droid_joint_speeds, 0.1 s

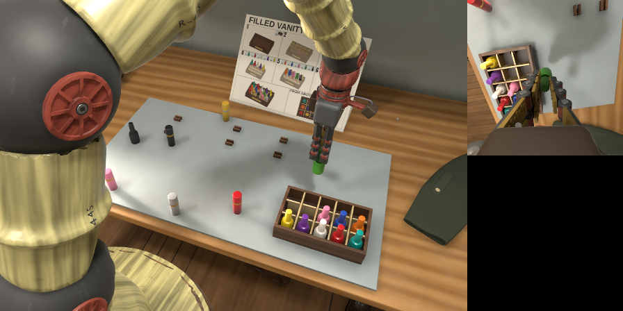R joints 14 20 45 72 0 42 -104, 632 -148 179, 1 0 -100, 100 -1 1, 15. Torso joints 312. Base. Camera -22 -247 820, 61 32 -72, 45 -89 -1

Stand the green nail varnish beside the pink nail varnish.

[0.15, -0.51, 0.23, 0.58, -0.02, -0.29, -0.42, 1.00, 0.000, 0.000, 0.000, 0.00]
